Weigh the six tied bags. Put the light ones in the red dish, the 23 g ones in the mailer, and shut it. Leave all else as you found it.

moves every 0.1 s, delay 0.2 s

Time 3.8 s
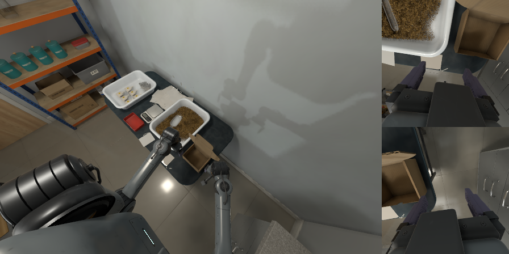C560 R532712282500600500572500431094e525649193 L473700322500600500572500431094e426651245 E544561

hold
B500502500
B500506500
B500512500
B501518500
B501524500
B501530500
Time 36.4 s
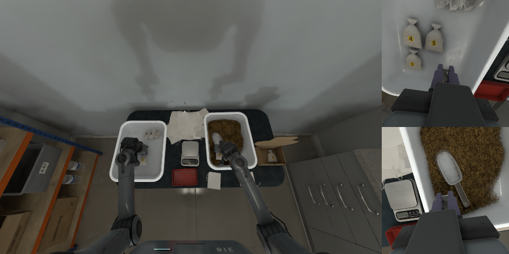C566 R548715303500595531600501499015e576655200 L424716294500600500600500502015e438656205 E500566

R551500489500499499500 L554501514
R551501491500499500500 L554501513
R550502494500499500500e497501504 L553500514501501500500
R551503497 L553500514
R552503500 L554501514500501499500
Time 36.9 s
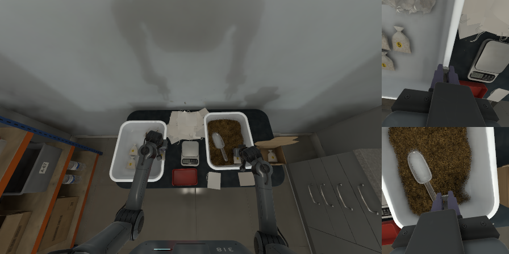C566 R576715297499595531600500501015e570655193 L454716301500600499600500501015e439656213 E500566

R551504502 L554501514
R551504504 L552503514
R552505505 L549513513500501500500
R551506506 L544524511
R548505507 L530534507
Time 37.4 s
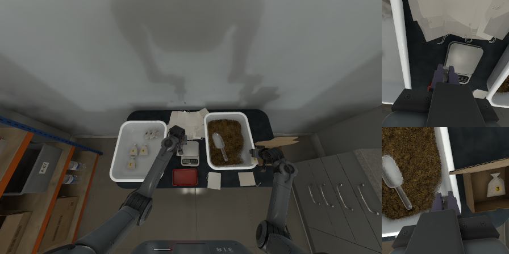C566 R604717297499595531600500502015e576655201 L483717309500600500600500500015e447652227 E500566

R543504506 L516539503
R532504504 L505533501
R522503502 L501522500501500499535
R510501501 L499511500
L499504499
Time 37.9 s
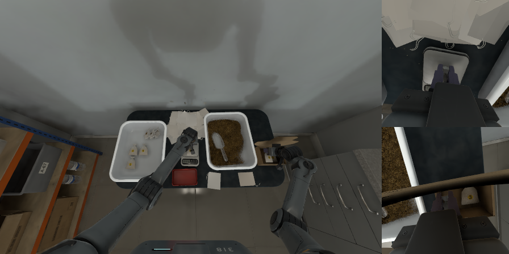C566 R630720301499595531600500502015e591650212 L497735313500600500600500499015e457645240 E500566

hold
R500500500
hold
hold
hold
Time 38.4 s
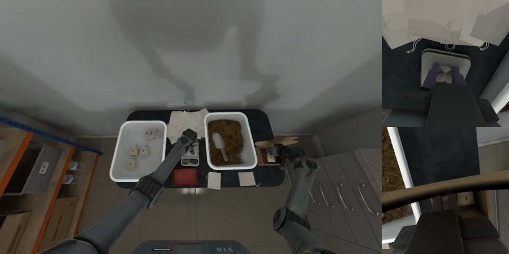C566 R631720301499595531600500501015e591650212 L497737312500600500600500499044e457645240 E500566

hold
hold
hold
hold
hold
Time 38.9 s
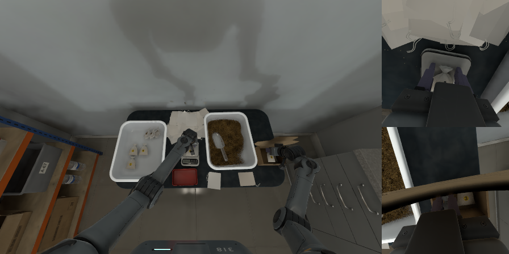C566 R631720301499595531600500501015e591650212 L497737312500600500600500499050e457645240 E500566

hold
R500507501
R500516503
R500526505
R500532505
R500533505
R500530504
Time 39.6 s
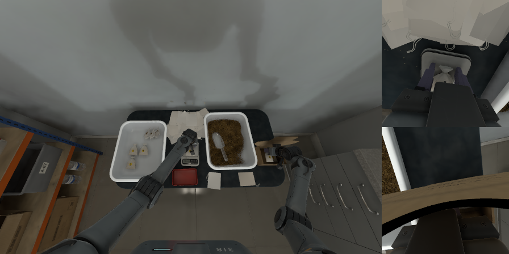C566 R631727302499595531600500502015e593649213 L497737312500600500600500499050e457645240 E500566

R501523503
R500516502
R500508501
hold
R500500500
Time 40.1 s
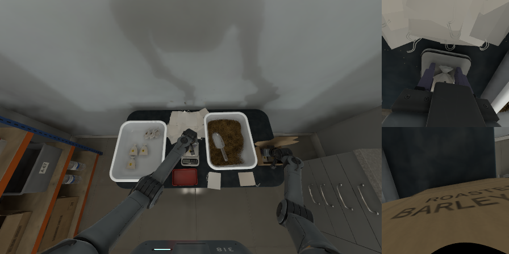C566 R631742304499595531600500502015e595647220 L497737312500600500600500499050e457645240 E500566

R500500500500500500520 L500500500500500500460
L500500500500500500460
R500500500 L500500500500500500460
hold
L500500500500500500469
hold
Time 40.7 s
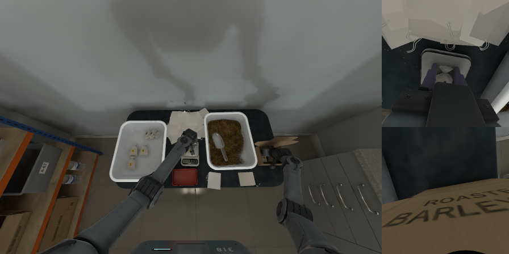C566 R632742304499595531600500502025e595647220 L497737312500600500600500499026e457645240 E500566

R500499500 L500499500
R500494499 L500493500
R500487498 L499485498
R500478497 L496479490
R500470496 L493476479
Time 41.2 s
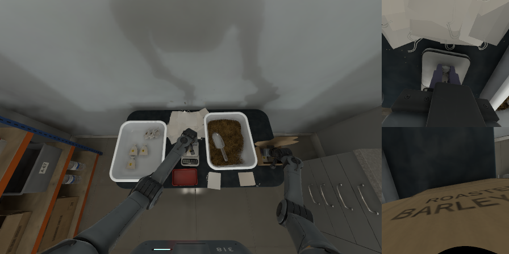C566 R632740304500595531600500501035e595647219 L497735313500600500600500499017e457645239 E500566

R499467494 L488486466499499500500
R499467495 L484497457
R500474496 L482503454500498501500
R501483498 L483504454
R500492499 L483504454499499500500
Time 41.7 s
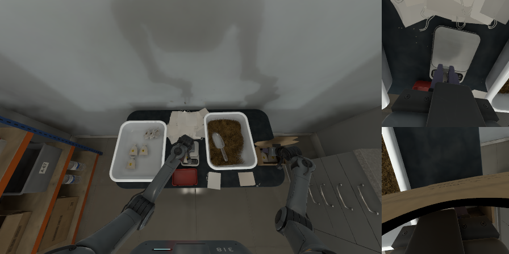C566 R631724302500595531600500501035e593649212 L491727296500600500600500500015e448653222 E500566

L483504455499499500500
L484504458
L486503462500499500500
L489502471
L492502481500499500500
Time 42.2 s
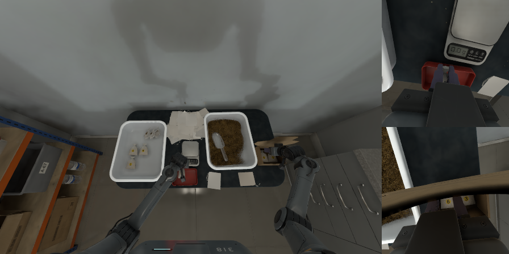C566 R631721301499595531600500502035e592650212 L482729270500600500600500502015e433656196 E500566

L497501492
L500500498
hold
hold
L498507501
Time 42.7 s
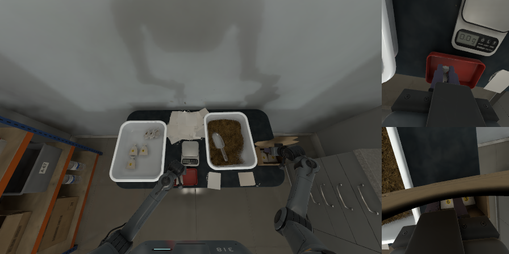C566 R632721301499595531600500502035e592650212 L480730265500600500600500503015e430656192 E500566

L498514501499501500500
L498521501
L499525501
L499522501e500500507
L499516500501500500521
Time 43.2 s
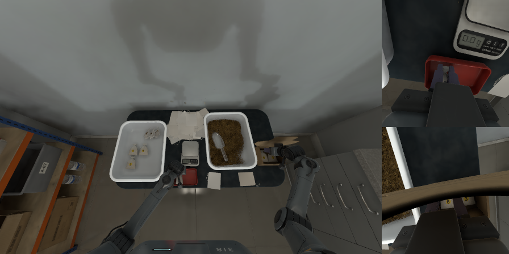C566 R632721301500595531600500501035e592650212 L479737265500600499600500502015e432656193 E500566

L499509500
hold
hold
hold
hold
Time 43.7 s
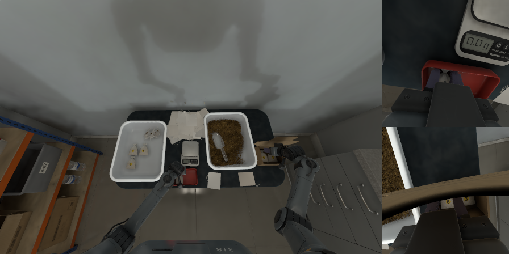C566 R632721301500595531600500502035e592650212 L479743265500600500600500502036e432656195 E500566

R499500500500500500520 L500498500
R493499499 L500492500
R483498498 L499483500
R471497496e479509490 L498470501
R461496495 L496460502499500500520
R454495494 L488458508
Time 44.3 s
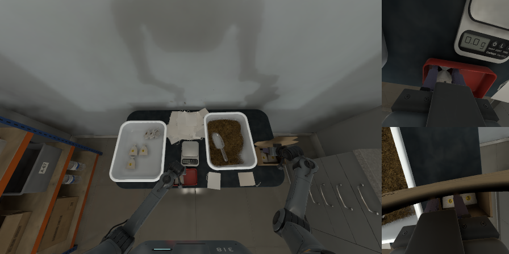C566 R626720301500595531600500502052e587652209 L479738265500600500600500502036e430656193 E500566

R452494493 L480461515
R451494494 L470473522
R450495495 L462486527
R450496497500499500500 L458495530
R450496498500498500500 L458499530
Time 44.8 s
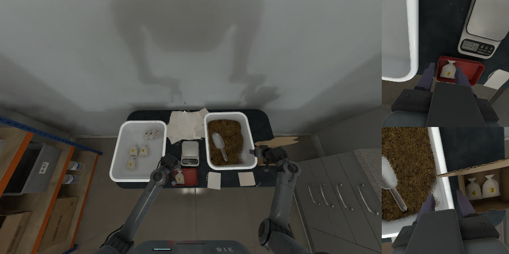C566 R601717297500595531600500501055e574655198 L468719273500600499600500502056e434656191 E500566

R450497500500496500500 L458500530
R450498503500494501500 L458500530
R450499505500493501500 L458500530
R450499506500493500500 L458500530
R453500506500494500500 L457500530
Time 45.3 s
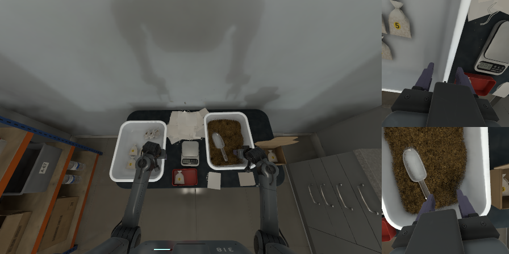C566 R576715297498595531600500507055e571655193 L447718288500600499600500502056e438656199 E500566

R458500507500494500500 L457499530
R468500506500495500500 L458499530
R479500503 L459501529
R489500501500499501500 L463506526
L468512522
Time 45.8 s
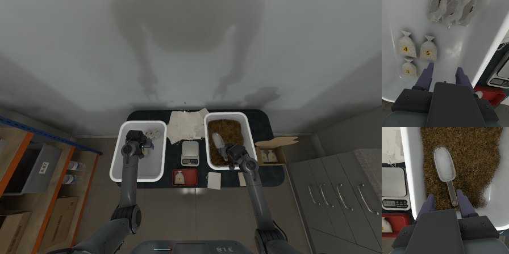C566 R551715300495595530598500519055e573655197 L421718306500600499600500502056e433655220 E500566

L480516514
L492517505
L499511500501501500500
hold
L500500500
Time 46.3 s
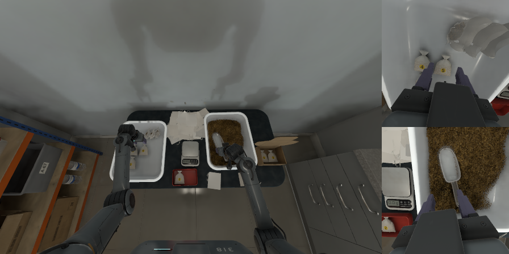C566 R549715300494595530598500519055e572656197 L409725314500600499600500502056e428652228 E500566

hold
hold
hold
L501506500500500500496
L501513500
L500521500
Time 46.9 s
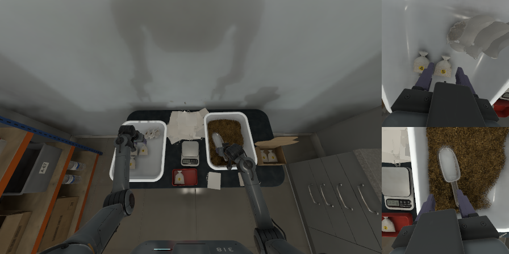C566 R549715300494595530598500519055e572655197 L409726314500600500600500502056e428652228 E500566

L500526501
L501526501
L501523500501500501493
L500519499
L500514500
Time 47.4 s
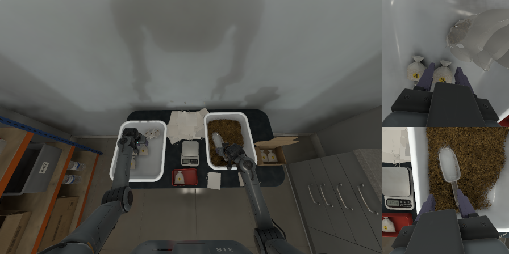C566 R549715300494595530598500519055e572655197 L410738314500600499600500502046e425650232 E500566

L500508501
hold
hold
L500499500500500500464
hold
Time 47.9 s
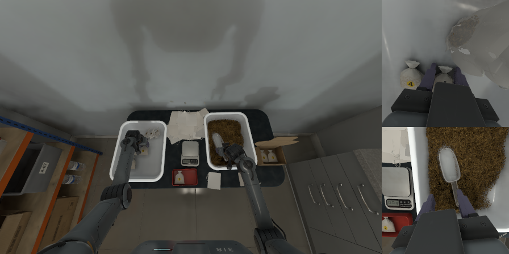C566 R549715300494595530598500519055e572656197 L410744314499600500600501502045e425649234 E500566

L500500500
hold
hold
hold
L500499500
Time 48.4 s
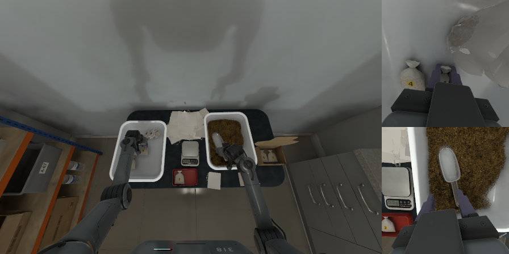C566 R549715300494595530598500519055e572655197 L410743314499600500600501502023e425649234 E500566

L500495500
L500489500
L500482500
L500478500
L500480500
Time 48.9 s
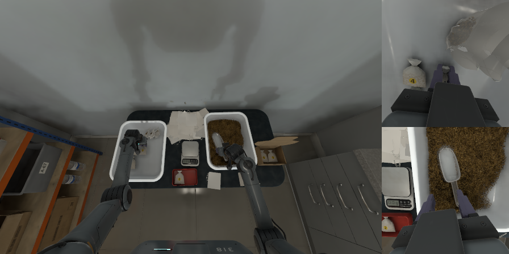C566 R549715300494595530598500519055e572656197 L410739314499600500600501501016e425650232 E500566

L500486499
L500493500
hold
hold
hold
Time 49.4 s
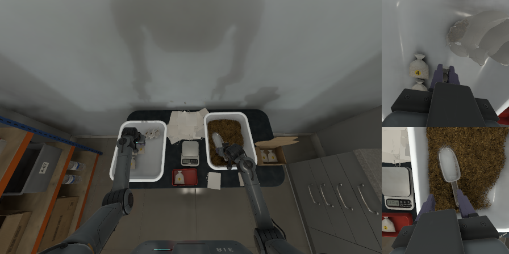C566 R549715300494595530598500519055e572656197 L410732314499600500600501502016e426651229 E500566

L500491500
L501480500
L509470500
L519465499
L534471499
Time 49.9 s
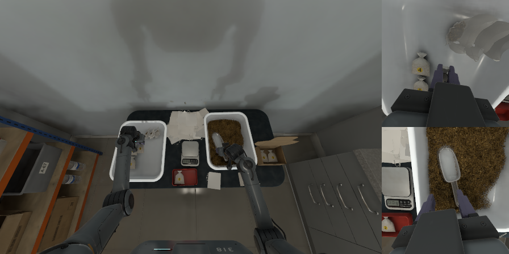C566 R549715300494595530598500519055e572655197 L410726314499600500600501502016e427652228 E500566

L547483499
L553494499
L554499499499501499500
L554501498
L555501499
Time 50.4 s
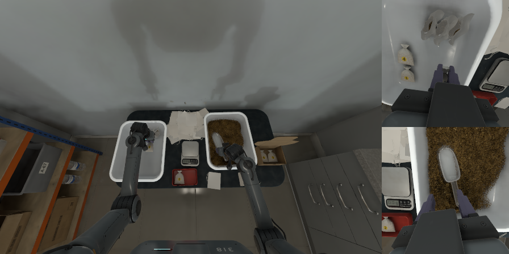C566 R549715300494595530598500519055e572656197 L435716314500600500600500501016e436654224 E500566

L555501499
L554501499
L554501499501501500500
L554500499
L554501499500501499500
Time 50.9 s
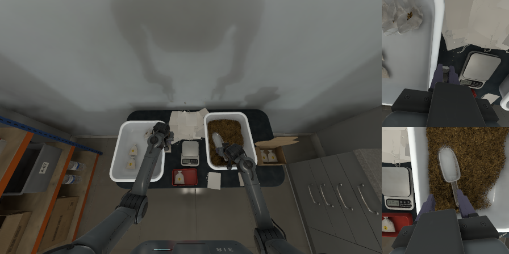C566 R549715300494595530598500519055e572655197 L466716313499600500600501500016e443653226 E500566

L553504499
L549514499
L543525499
L529534499
L515538500e510490517
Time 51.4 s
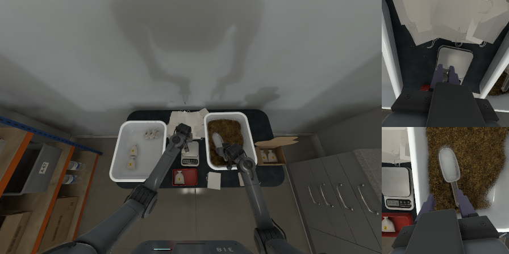C566 R549715300494595530598500519055e572655197 L493723313500600499600500499016e453649234 E500566

L505533500e504491516
L500522500500501499534
L500511500
L500503499500500500500
hold
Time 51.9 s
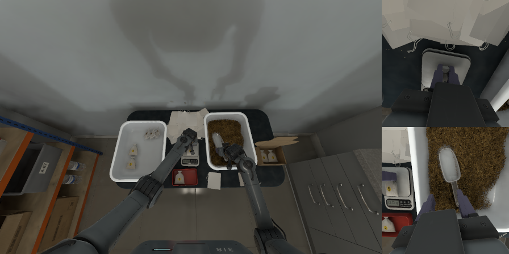C566 R549715300494595530598500519055e572656197 L497737312500600499600500499016e457645241 E500566

hold
hold
hold
hold
hold
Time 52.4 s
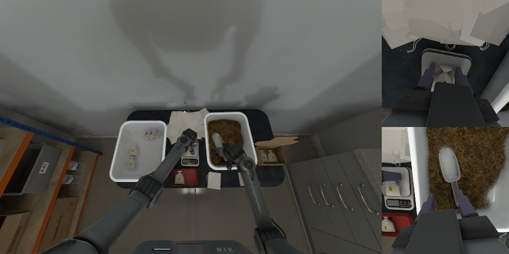C566 R549715300494595530598500519055e572655197 L497737312500600500600500499050e457645241 E500566

hold
hold
hold
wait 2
R493500502 L500492500
R485501504500501500500 L499481500
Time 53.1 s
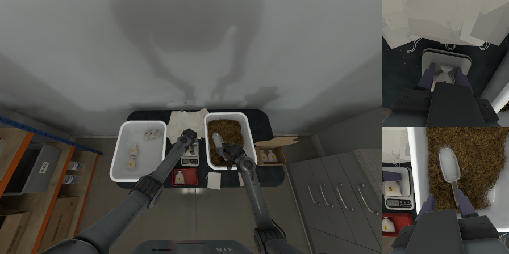C566 R549715300494595530598500519055e572655197 L497737312500600500600500499050e457645241 E500566

R474501508500503500500 L493469499
R464501510500504500500 L485462497500500500506
R458501511500505499500 L470466494
R455502512500505499500 L457476491
R453502512500505500500 L449489489
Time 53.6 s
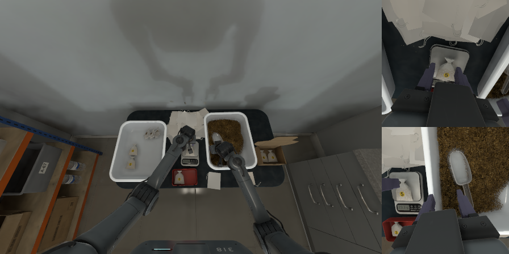C566 R534716304496595530599500513055e573655206 L490721311500600500600500499055e450650231 E500566

R453501512500505501500 L446497489500499500500
R454501512500506500500 L445500489
R454502512500505500500 L446501489
R458504512501505500500 L446501489
R464507510501504500500 L447500489
